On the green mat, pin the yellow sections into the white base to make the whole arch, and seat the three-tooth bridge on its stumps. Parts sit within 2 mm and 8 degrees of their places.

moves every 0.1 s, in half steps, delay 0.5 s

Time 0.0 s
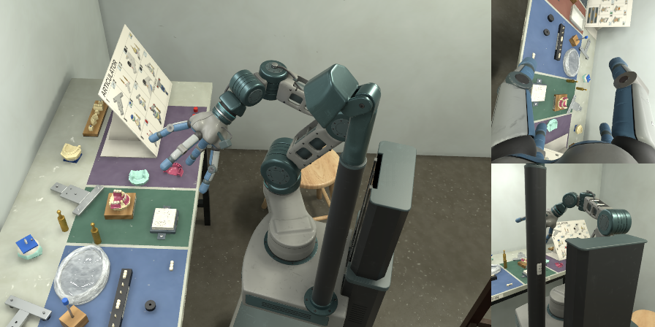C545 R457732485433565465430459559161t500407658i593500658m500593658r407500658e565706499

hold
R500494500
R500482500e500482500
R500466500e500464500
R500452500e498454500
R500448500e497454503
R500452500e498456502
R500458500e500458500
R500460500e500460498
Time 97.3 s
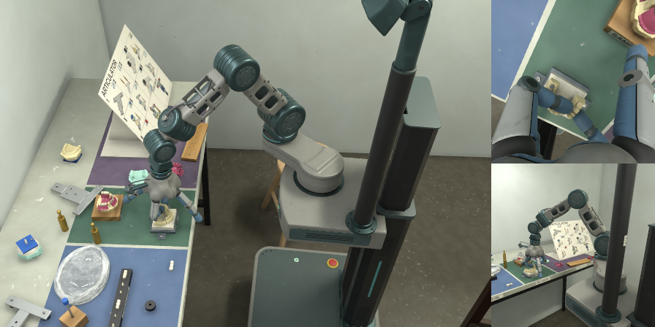C545 R440795497494600498527503596008t500487628i617500644m500514628r388500648e495689528

R502502500
hold
R500502500
hold
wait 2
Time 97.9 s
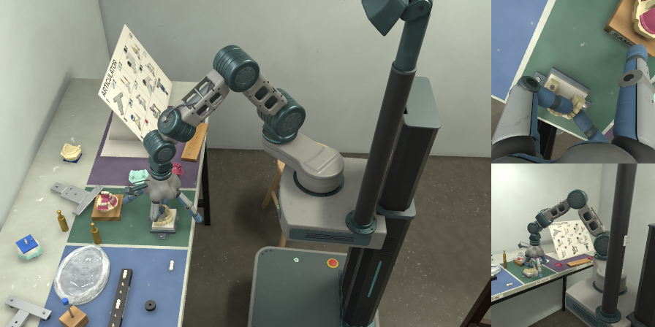C545 R440796497494600498527503596008t500487628i617500644m500514628r388500648e494689528

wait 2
R500504500
R500506500
R500506500
R500504500
R500504500
R500506500
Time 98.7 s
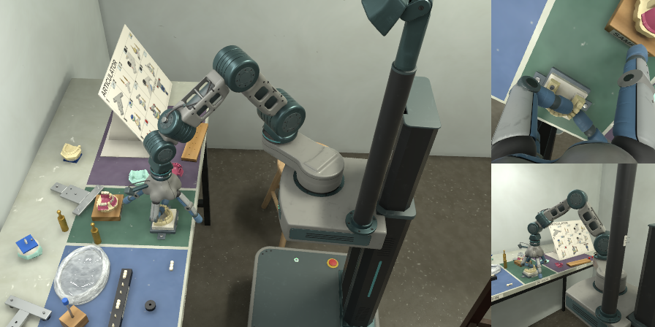C545 R440796497494600498527503596008t500487628i617500644m500514628r388500648e494689528

R500506500
R500504500
R500500500
hold
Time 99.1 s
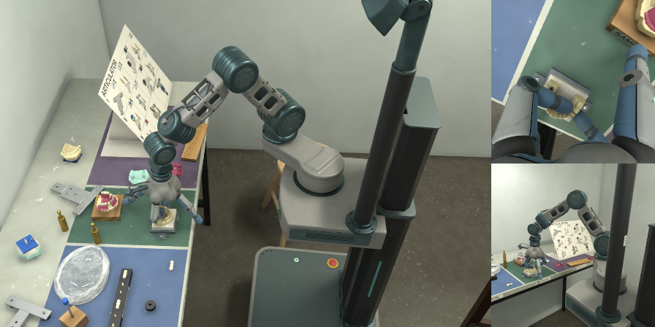C545 R440797497494600498527503596008t500487628i617500644m500514628r388500648e494690527

hold
hold
hold
hold
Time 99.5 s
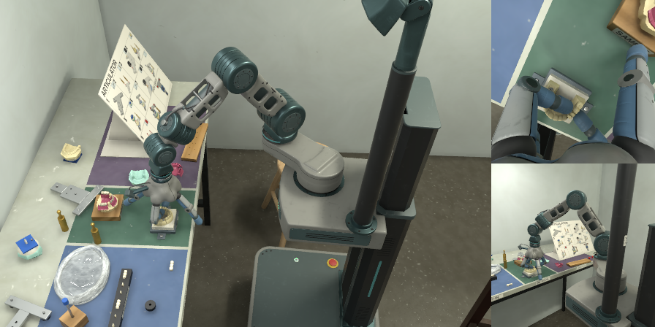C545 R440798497494600498527503596009t500487627i617500644m500514628r388500648e493690527

Rt500501499
Rm500499499
Rt500499500m500501500
Rt500497500m500503500
hold
Ri502500499r497500498
Ri504500496r493500495
R500488500i505500495r491500493
R500470500i505500496r492500493
R504450491500490500500m500499500r494500495
R507434478500476502500i502500498r496500497
R513440456503454503500
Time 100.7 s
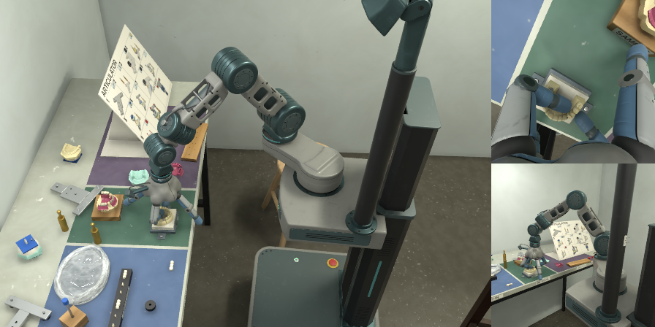C545 R440798497494600498527503596014t500484628i618500644m500516628r387500647e493690527

R519464438503434505500i501500499r499500499
R519486428506424507500
R517496427506422507500
R517502427505420505500
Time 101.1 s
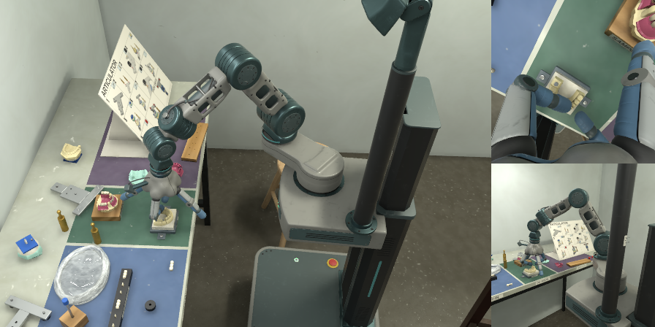C545 R440789495494600498519503598014t500484628i623500639m500516628r377500639e497686529

R515508427505420503500
R513508428506420499500
R515508429507420496500
R514506432507424494500
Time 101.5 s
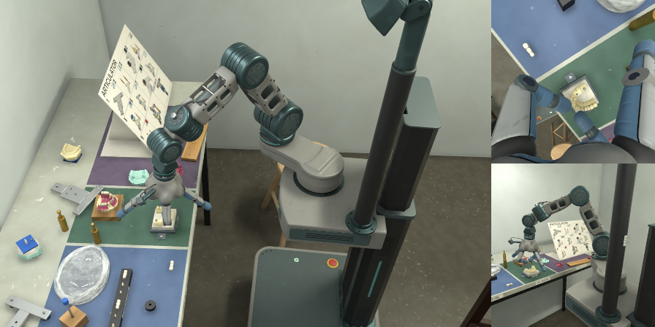C545 R444784481490599497467500594013t500484628i624500639m500516628r376500638e500685523

R513506436509430492500e482524453
R509518449507442492500
R506538462505456493500
R504546479503474495500
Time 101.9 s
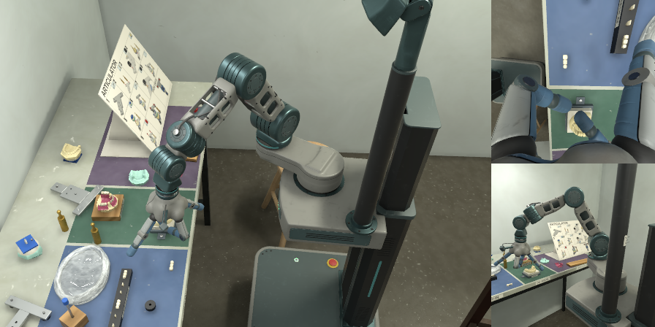C545 R446785467492600496424496565013t500484628i624500638m500516628r376500638e498687516

R500544492
R500530498498498500500
R500514502
hold
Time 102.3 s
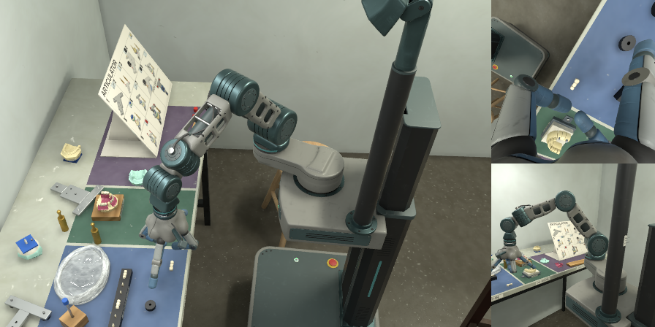C545 R449788455499600499403499523013t500484628i624500638m500516628r376500638e493691506

hold
R500502500
R500512500500498500500
R502524500500496500500
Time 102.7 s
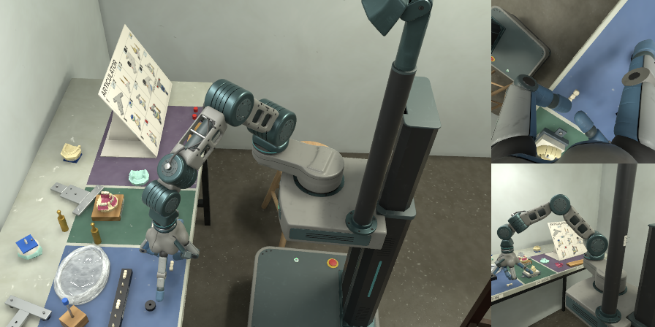C545 R449796453500600500401500514013t500484628i624500638m500516628r376500638e490696501

R500532500
R500534500
R500530500
R500524502
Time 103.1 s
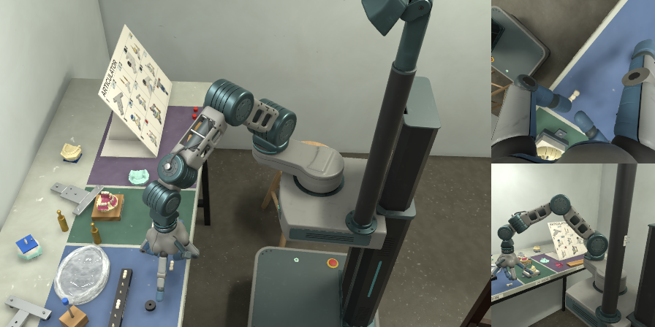C545 R449796453500600500401500514013t500484628i624500638m500516628r376500638e490696501

R500514500i501500499r499500499
Ri501500499
hold
hold
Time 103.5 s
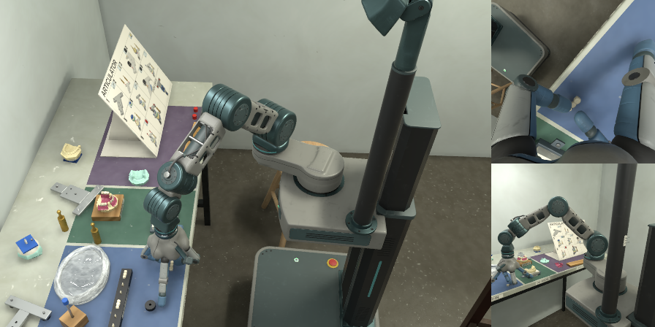C545 R449803453500600500401500513013t500484628i624500638m500516628r376500638e489698499

Rt500505500i497500502m500495500r503500503
hold
Rt500505500i497500503m500495500
Rt500505500m500495500
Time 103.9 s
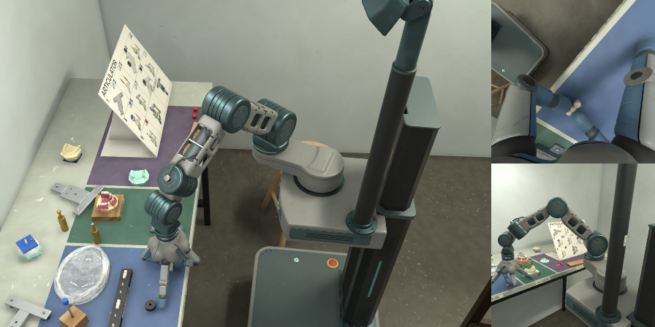C545 R449805453500600500401500513013t500484628i626500636m500516628r373500635e488699498

Rt500505500m500495500
Rt500500499m500499498
Rt500500498i496500504m500498497r504500504
Ri494500505r506500505
R500508502500500500500t500501499i493500507m500498499r507500506
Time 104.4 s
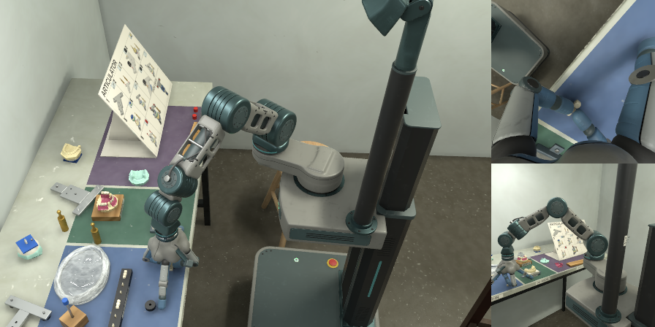C545 R449805453500600500401500513004t500489628i627500635m500511628r373500635e488699498

Ri494500506r506500506
R500504502t500502499
R500490502i493500507m500497498
R501472506500504500500i493500507m500497497r507500506
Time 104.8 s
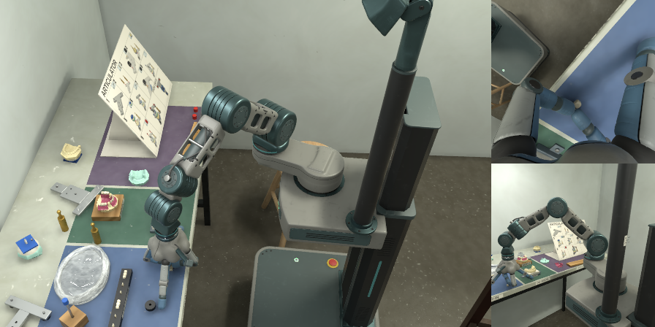C545 R449805453500600500401500513001t500490627i627500636m500510627r374500636e488699498

R506456511500520500500i493500506r507500506
R512448518498540502500t500502498i492500506r507500505
R505456532497558503500r507500505
R494466548497570503500i493500505r507500505
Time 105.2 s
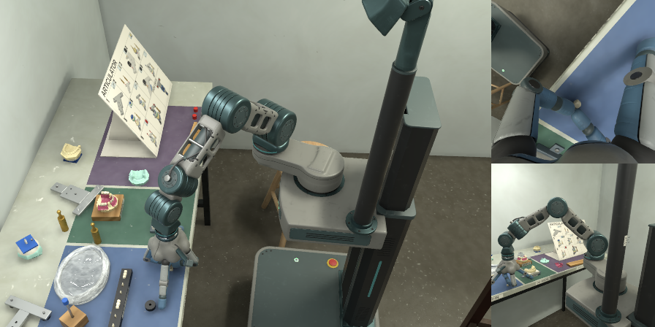C545 R449804453500600500401500513000t500490627i625500637m500510628r374500637e488699498

R477470564498576500500i493500505r507500505e509484549
R465470573498578500500i493500505r507500505e505486552
R463472576500578498500r507500504e500488547
R467476573499576496500i498500501r506500504e497490542
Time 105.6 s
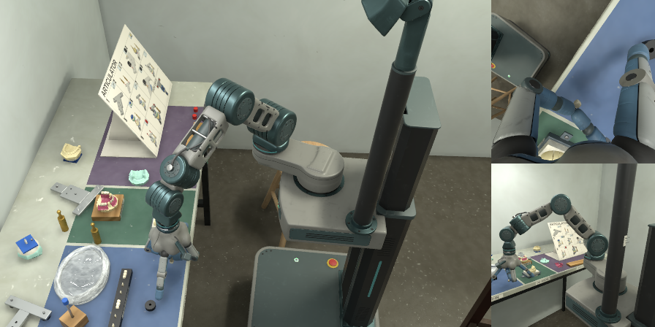C545 R451797455499600499404499527000t500490627i617500645m500509628r382500644e491694502

R471478564501570496500i501500499m500496497r505500503e497494535
R474480559503564495500
R478500548503550497500i499500501
R483524534502536498500
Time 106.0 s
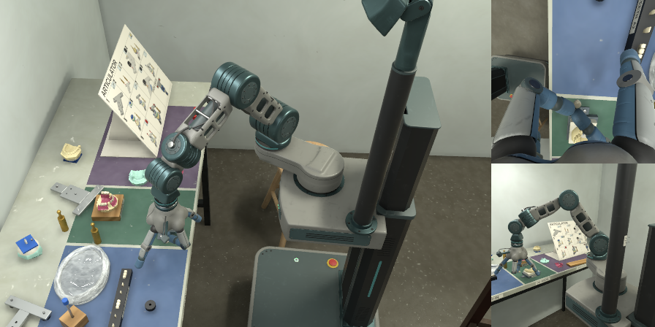C545 R447790467497600498432499573000t500490627i608500651m500510628r391500650e494690513

R492538518502520498500
R497536505i502500498
R500522500t500502499i504500497
Ri503500498
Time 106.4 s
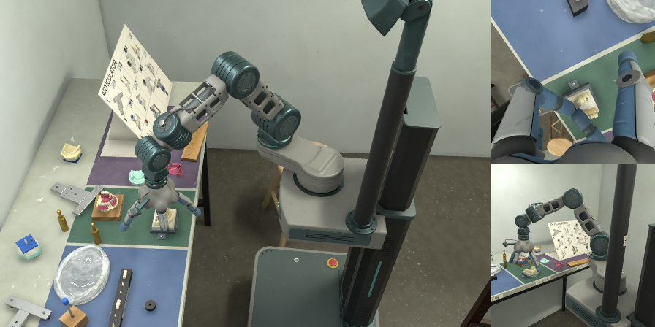C545 R441785482499600500478500598000t500490627i607500651m500509628r397500653e494688520

Ri497500501m500496496
hold
hold
R502504500500500502500i496500502
